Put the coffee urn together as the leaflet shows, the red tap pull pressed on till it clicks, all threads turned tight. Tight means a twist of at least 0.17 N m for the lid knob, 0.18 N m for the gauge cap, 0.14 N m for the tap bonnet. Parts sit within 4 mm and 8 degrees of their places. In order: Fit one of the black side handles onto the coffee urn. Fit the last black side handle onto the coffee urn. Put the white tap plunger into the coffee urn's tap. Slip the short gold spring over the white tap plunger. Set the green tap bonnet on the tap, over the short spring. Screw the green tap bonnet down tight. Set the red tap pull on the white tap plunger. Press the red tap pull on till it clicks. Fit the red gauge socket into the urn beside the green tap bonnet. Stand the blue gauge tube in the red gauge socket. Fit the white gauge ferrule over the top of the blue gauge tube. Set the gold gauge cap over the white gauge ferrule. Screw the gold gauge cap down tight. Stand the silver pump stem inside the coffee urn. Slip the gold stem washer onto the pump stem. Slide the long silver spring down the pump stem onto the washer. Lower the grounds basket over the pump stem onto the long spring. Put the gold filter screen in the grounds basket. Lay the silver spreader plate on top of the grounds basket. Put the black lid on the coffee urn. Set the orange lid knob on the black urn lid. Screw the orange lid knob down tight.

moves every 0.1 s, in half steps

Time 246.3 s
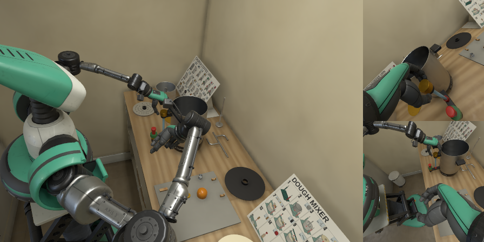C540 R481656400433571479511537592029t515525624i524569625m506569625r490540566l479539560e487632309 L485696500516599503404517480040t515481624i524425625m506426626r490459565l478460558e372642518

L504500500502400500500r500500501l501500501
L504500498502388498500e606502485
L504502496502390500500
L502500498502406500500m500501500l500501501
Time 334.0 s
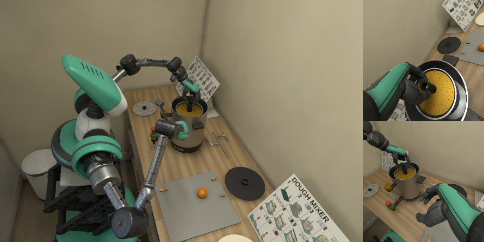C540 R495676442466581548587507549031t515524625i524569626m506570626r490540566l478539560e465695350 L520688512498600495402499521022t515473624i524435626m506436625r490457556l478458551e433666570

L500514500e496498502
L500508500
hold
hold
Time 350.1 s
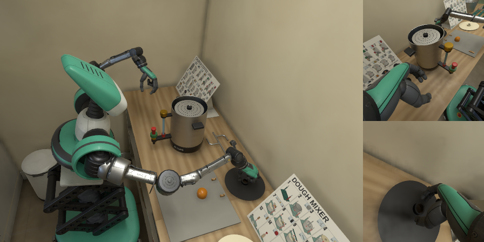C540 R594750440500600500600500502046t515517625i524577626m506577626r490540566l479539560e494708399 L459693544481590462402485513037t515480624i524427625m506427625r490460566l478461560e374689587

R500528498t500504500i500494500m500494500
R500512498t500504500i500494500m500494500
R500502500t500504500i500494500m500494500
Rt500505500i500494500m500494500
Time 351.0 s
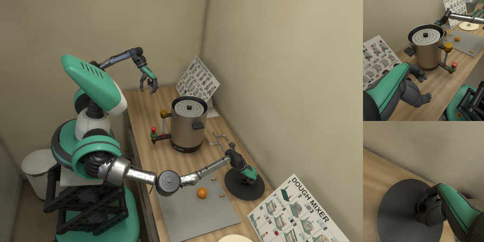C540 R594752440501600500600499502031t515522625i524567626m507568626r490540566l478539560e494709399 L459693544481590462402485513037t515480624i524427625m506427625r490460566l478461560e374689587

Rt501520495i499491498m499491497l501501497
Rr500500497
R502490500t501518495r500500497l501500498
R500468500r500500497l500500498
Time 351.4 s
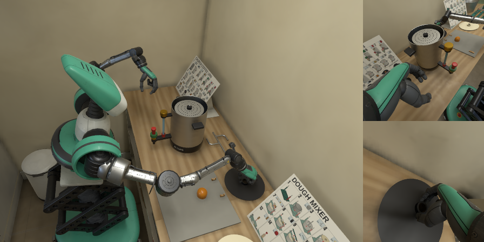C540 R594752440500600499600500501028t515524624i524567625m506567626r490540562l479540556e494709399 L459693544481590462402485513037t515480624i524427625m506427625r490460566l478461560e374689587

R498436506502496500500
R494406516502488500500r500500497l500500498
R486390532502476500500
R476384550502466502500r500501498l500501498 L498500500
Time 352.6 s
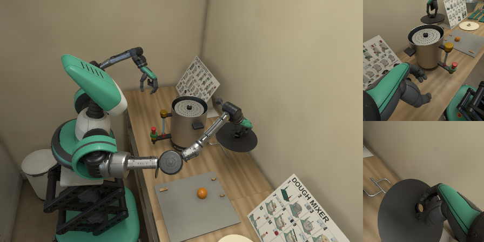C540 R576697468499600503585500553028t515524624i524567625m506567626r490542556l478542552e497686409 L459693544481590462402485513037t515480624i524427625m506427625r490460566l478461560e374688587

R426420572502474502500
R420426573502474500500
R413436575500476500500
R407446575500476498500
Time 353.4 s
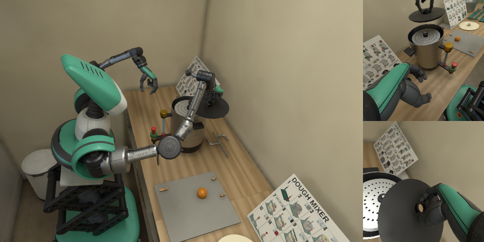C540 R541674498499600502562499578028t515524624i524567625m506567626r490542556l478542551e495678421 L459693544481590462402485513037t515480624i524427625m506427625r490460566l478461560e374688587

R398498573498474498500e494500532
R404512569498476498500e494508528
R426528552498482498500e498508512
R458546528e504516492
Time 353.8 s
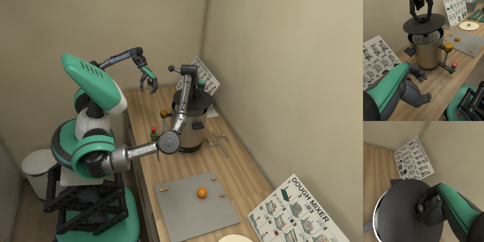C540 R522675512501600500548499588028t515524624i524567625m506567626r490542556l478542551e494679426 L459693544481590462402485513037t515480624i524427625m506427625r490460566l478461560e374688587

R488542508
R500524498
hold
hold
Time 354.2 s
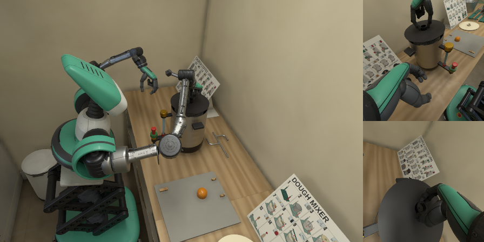C540 R518682514501600500546500589028t515524624i524567625m506567626r490542556l478542551e495682424 L460693544481590462402485513037t515480624i524427625m506427625r490460566l478461560e374688587

hold
R500498500
hold
R502498500
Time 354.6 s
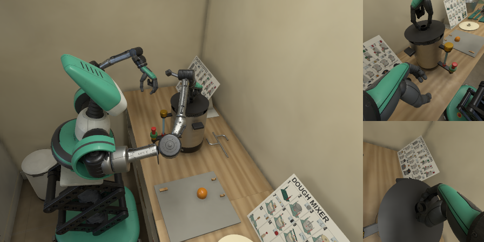C540 R518682514501600500546500589028t515524624i524567625m506567626r490542556l478541551e495682424 L459693544481590462402485513037t515480624i524427625m506427625r490460566l478461560e374688587

hold
hold
hold
R500508496502498500500
R500516490
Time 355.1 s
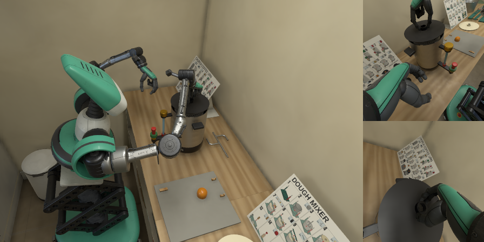C540 R519682514501600501545499589028t515524624i524567625m506567626r490542556l478541551e495682424 L459693544481590462402485513037t515480624i524427625m506427625r490460566l478461560e374688587

R500518490502500498500
R500510496
R500508500
R498508500
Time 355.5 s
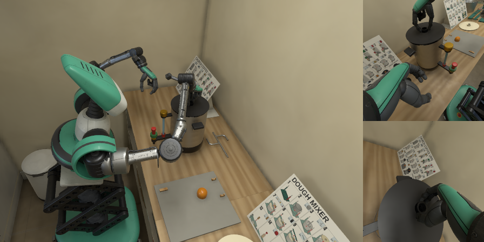C540 R519685513502600501545498589028t515524624i524567625m506567626r490542556l478542551e496685422 L459693544481590462402485513037t515480624i524427625m506427625r490460566l478461560e374688587

R498510500
R500510500
hold
hold
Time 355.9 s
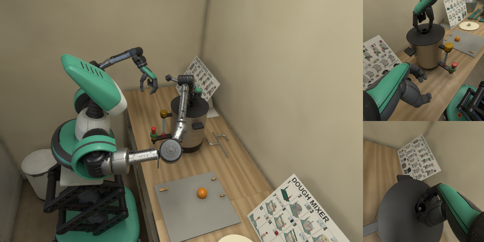C540 R519687513502600502545498589028t515524624i524567625m506567626r490542556l478542551e496686421 L459693544481590462402485513037t515480624i524427625m506427625r490460566l478461560e374688587

hold
R498502498t500509498i499495499m500495498
R500504498t501500500i500500501m500499500
Rt500499500i500501500m500501500
R500502500t500499500i500502500m500502500
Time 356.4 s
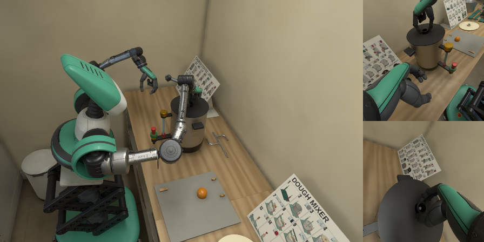C540 R519687513502600502545498589032t515522624i524568626m506569626r490542556l478541551e496686421 L459693544481590462402485513037t515480624i524427625m506427625r490460566l478461560e374688587

Rt500499500i500503500m500502500
R500498500t500497500i500503500m500503500
R500480498t500491500i500510500m500509500r500500503l500499502
R504460492t500485500i500517499m500513500r500499504l501497503
R514452466t500484500i500517500m500516500r500497504l501498505
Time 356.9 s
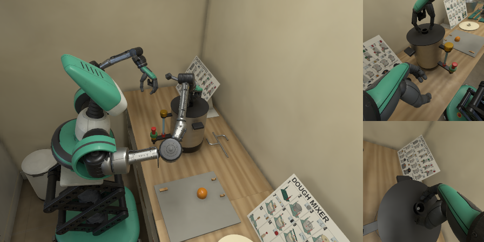C540 R519685513501600501545498589044t515516624i524576626m506576626r490542558l478541553e495684422 L459693544481590462402485513037t515480624i524427625m506427625r490460566l478461560e374688587

R528458436502502500500t500490500i500511500m500512500r500499505
R541478406502504498500m500507499r500500504l500500502
R547496392504506498500r500501503l500500502e507516412
R547516386r500500502
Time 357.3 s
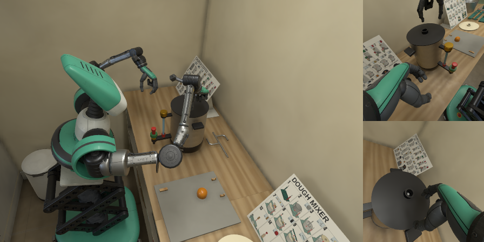C540 R526678497503600503547496588071t515504624i524590626m506590625r490541564l478539557e496684411 L459693544481590462402485513037t515480624i524427625m506427625r490460566l478461560e374688587

R543526386502504500500r500500502l500500502
R537538388
R531548392500504500500
R527560396
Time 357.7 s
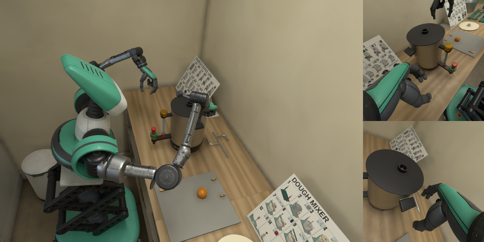C540 R534686474504600504550494587072t515503624i524590626m506590625r490541566l478539559e495693392 L459693544481590462402485513037t515480624i524427625m506427625r490460566l478461560e374688587

R521568398
R517574402
R513576406
R509580408498500502500e447528416
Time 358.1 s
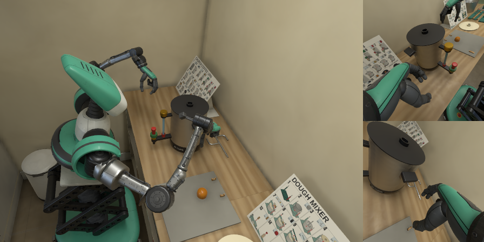C540 R537700455504600504550494586072t515503624i524590626m506590625r490541566l478539559e487702374 L459693544481590462402485513037t515480624i524427625m506427625r490460566l478461560e374688587

R505584408496500502500
R501586410496498502500
R499588412498498504500
R497588414498498504500
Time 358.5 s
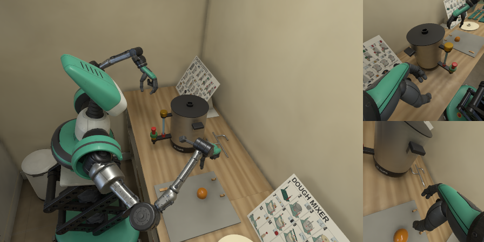C540 R538717437502600503550497587072t515503624i524590626m506590625r490541566l478539559e474705359 L459693544481590462402485513037t515480624i524427625m506427625r490460566l478461560e374688587

R495590418496498504500
R494590430
R494588446498500502500
R496574468498500502500
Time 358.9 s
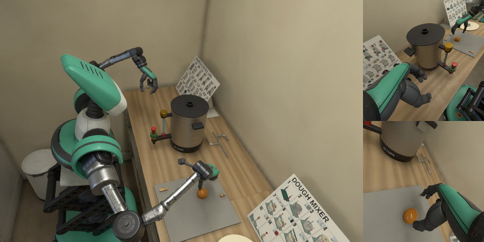C540 R537735422501600501549499587072t515503624i524590626m506590625r490541566l478539559e462703349 L459693544481590462402485513037t515480624i524427625m506427625r490460566l478461560e374688587

R498558486
R500532498
R500512500
hold
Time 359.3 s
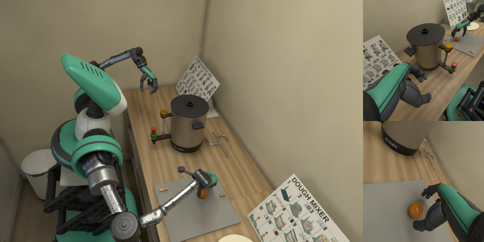C540 R537743421500600500549500587072t515503624i524590626m506590625r490541566l478539559e461703348 L459693544481590462402485513037t515480624i524427625m506427625r490460566l478461560e374688587

hold
hold
R500512498t500505500i500496500m500495500
R500526498
R500540496t500505500i500496500m500495500
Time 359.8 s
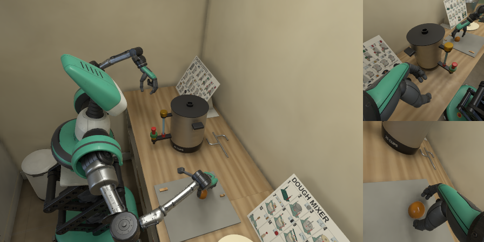C540 R537746420500600500549500587065t515507624i524587626m506586625r490541566l478539559e460704348 L459693544481590462402485513037t515480624i524427625m506427625r490460566l478461560e374688587

R500542498t500504500i500496500m500495500
R498532500t500504500i500496500m500495500
Rt500504500i500496500m500495500
Rt500504500i500495500m500495500
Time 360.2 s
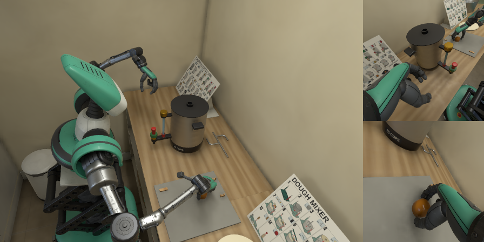C540 R537752420500600500549500587055t515512624i524582626m506581625r490541566l478539559e460705348 L459693544481590462402485513037t515480624i524427625m506427625r490460566l478461560e374688587

Rt500504500i500495500m500495500
Rt500504500i500495500m500495500
Rt500504500i500494500m501495500
Rt500499500i500494500m501500500
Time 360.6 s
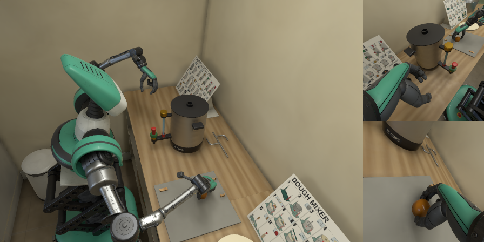C540 R537752420500600500549500587046t515515625i524576626m506576625r490541566l478539559e460705348 L459693544481590462402485513037t515480624i524427625m506427625r490460566l478461560e374688587

Ri500494500m500501500
R500500500t500507499i499497499m500497499
Rt501516498i499496499m500493499r500500497l501501498
Rt502521497i499493498m500491498
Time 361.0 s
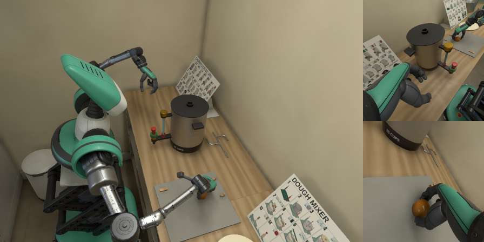C540 R537752420500600500549500587044t515515624i524574626m506575625r490541565l478539559e460705348 L459693544481590462402485513037t515480624i524427625m506427625r490460566l478461560e374688587

Rt501518497r500500497l501501497
Rt501519497i499490498m499490497r500500497
R500488500l500500498
R500466500r500500497l500500498
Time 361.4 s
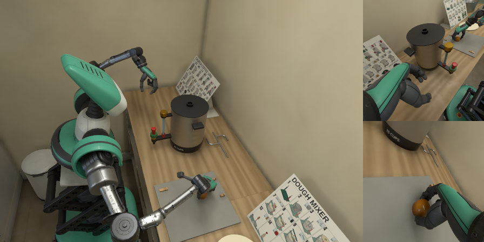C540 R537751420500600500549500587043t515516624i524573625m506574625r490541561l479540555e460705348 L459693544481590462402485513037t515480624i524427625m506427625r490460566l478461560e374688587

R500438506500498500500
R496414518500496500500m500491498r500501497l500501498e516492508
R494398538500492500500e532500520
R490394560500488500500r500501498l500501498e550510536
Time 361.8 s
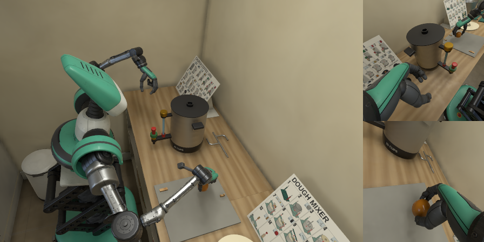C540 R536736424500600500547500588043t515516624i524573625m506574625r490541558l478541553e463703349 L459693544481590462402485513037t515480624i524427625m506427625r490460566l478461560e374689587

R487396576500486500500e564516552
R487398582500486500500r499501498l500501498e570510562
R485400584500486500500e572500570
R483404586500486500500e569490576
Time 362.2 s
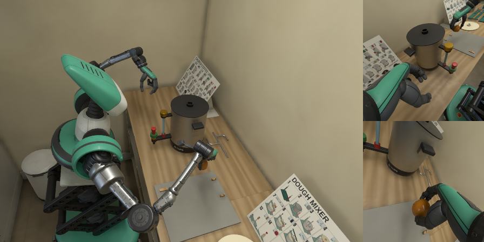C540 R533716439500600500538500593043t515516624i524573625m506574625r490542556l478542551e476705361 L459693544481590462402485513037t515480624i524427625m506427625r490460566l478461560e374688587

R483408590500488500500e567480582
R485408592500488500500e561470586
R483412596500488500500
R481414598502488500500
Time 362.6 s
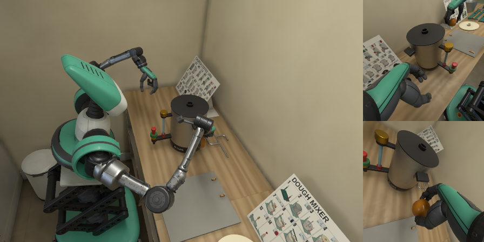C540 R531700455500600500530500595043t515516624i524573625m506574625r490542556l478542551e489700378 L459693544481590462402485513037t515480624i524427625m506427625r490460566l478461560e374689587

R479420602502490500500
R479424604502488500500
R479432608502488498500
R477440612502488498500
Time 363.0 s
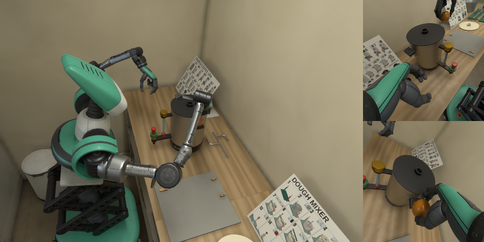C540 R527684475500600500522500597043t515516624i524573625m506574625r490542556l478542551e496690399 L459693544481590462402485513037t515480624i524427625m506427625r490460566l478461560e374689587

R475450616502488500500
R475456620502486500500e493444604
R475472618502486500500e485452596
R475492610502486498500
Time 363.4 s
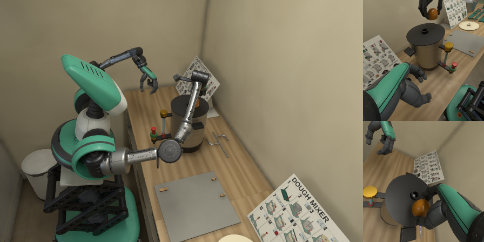C540 R522674502499600501512499599043t515516624i524573625m506574625r490542556l478542551e495679419 L459693544481590462402485513037t515480624i524427625m506427625r490460566l478461560e374689587

R481516584502488498500
R492538546
R500540514
R502524498
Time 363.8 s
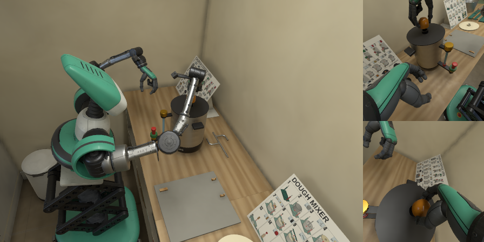C540 R519679514500600501507499600043t515516624i524573625m506574625r490542556l478542551e494681427 L459693545481590462402485513037t515480624i524427625m506427625r490460566l478461560e374688587

hold
hold
R498500500
hold
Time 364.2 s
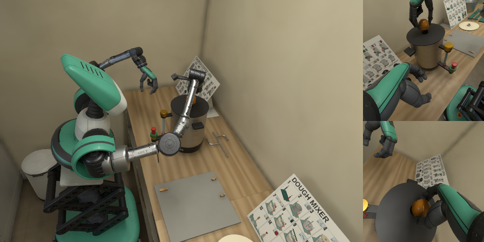C540 R519680514500600501507499600043t515516624i524573625m506574625r490542556l478542551e494681426 L459693544481590462402485513037t515480624i524427625m506427625r490460566l478461560e374688587

hold
Re500480486
R500498500e498462472
Re496450468
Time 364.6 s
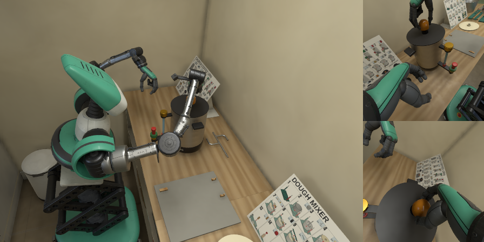C540 R519680514500600501507499600043t515516624i524573625m506574625r490542556l478542551e494678424 L459693544481590462402485513037t515480624i524427625m506427625r490460566l478461560e374688587

Re494452474
Re490450474
R500498498e486450476 Le498498500
Re484448480
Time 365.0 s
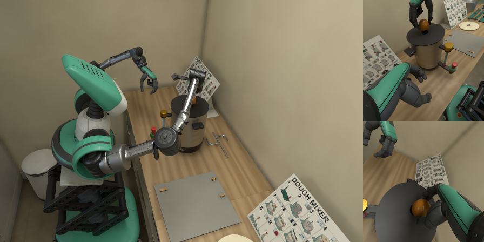C540 R519680514500600501507499600043t515516624i524573625m506574625r490542556l478542551e492668419 L459693544481590462402485513037t515480624i524427625m506427625r490460566l478461560e374689587

Re482450484
Re480452488
Re480458492
R500498500
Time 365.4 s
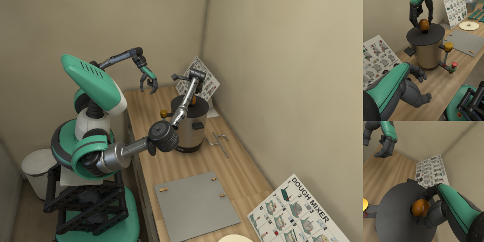C540 R519680514500600501507499600043t515516624i524573625m506574625r490542556l478542551e488659416 L459693544481590462402485513037t515480624i524427625m506427625r490460566l478461560e374689587

hold
hold
hold
R496504500494500498500
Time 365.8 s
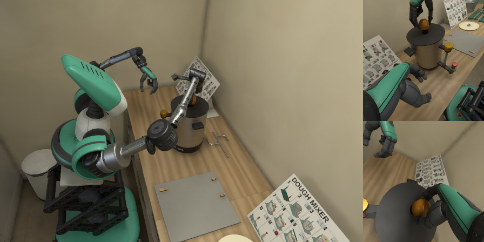C540 R519680513500600501507499600043t515516624i524573625m506574625r490542556l478542551e488658416 L459693544481590462402485513037t515480624i524427625m506427625r490460566l478461560e374689587

R494508502490500498500
R494508504492500498500
R496508502
R498510500
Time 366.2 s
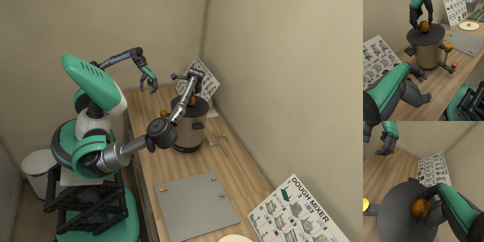C540 R518682514501600497507503600043t515516624i524573625m506574625r490542556l478542551e487657418 L459693544481590462402485513037t515480624i524427625m506427625r490460566l478461560e374689587

R500512498
R500512498
R500510500
R500506500
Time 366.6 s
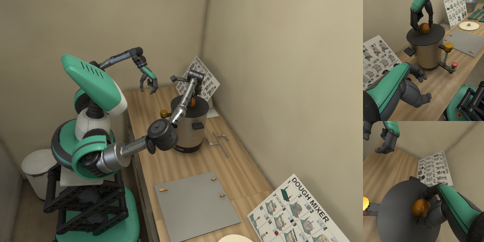C540 R518684514501600497507503600043t515516624i524573625m506574625r490542556l478542551e488658417 L459693544481590462402485513037t515480624i524427625m506427625r490460566l478461560e374689587

hold
hold
R500500500500528500500e488476490
R500502500498558498500
